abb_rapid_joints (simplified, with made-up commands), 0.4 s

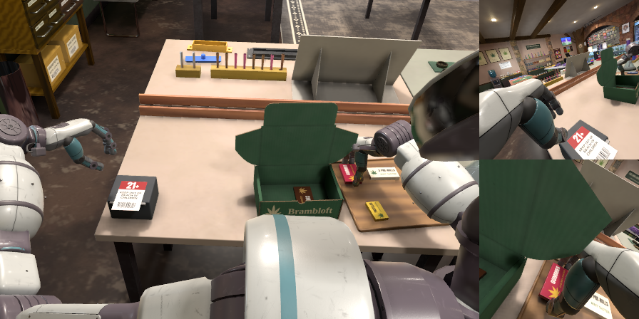R joints 60 22 -36 83 26 -68 28, 857 -121 813, -1 8 -100, 100 9 0, 81, tips 21 8 153, 30 109 154, 6 110 154. L joints 39 52 11 73 99 -76 -42, 692 613 975, 15 -45 -88, -85 39 -34, 32, tips 21 -32 153, 30 -84 155, 6 -84 154. Torso joints 491. Base. Camera -138 244 1686, 76 0 -65, 2 -100 3
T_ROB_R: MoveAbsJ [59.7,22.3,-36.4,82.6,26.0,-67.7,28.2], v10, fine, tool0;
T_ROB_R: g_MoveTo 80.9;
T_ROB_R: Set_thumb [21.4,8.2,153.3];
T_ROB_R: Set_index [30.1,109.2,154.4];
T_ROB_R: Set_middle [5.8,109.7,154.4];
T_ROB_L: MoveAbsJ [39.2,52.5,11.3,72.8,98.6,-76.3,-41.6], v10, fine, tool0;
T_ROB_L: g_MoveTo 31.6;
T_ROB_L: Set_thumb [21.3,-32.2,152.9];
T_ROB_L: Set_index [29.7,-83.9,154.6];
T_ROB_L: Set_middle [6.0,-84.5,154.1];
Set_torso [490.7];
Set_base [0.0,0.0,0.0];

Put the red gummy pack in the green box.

T_ROB_R: MoveAbsJ [59.2,27.2,-34.1,92.2,29.3,-70.9,25.8], v200, fine, tool0;
T_ROB_R: g_MoveTo 66.2;
T_ROB_R: Set_thumb [21.4,19.0,153.3];
T_ROB_R: Set_index [30.0,102.0,154.5];
T_ROB_R: Set_middle [5.8,105.8,154.3];
T_ROB_L: MoveAbsJ [39.0,52.5,11.4,73.0,98.6,-76.3,-41.5], v10, fine, tool0;
T_ROB_L: Set_thumb [21.5,-31.6,152.7];
T_ROB_L: Set_index [29.7,-83.6,154.1];
T_ROB_L: Set_middle [6.0,-84.8,154.0];
Set_base [0.0,-0.1,0.0];
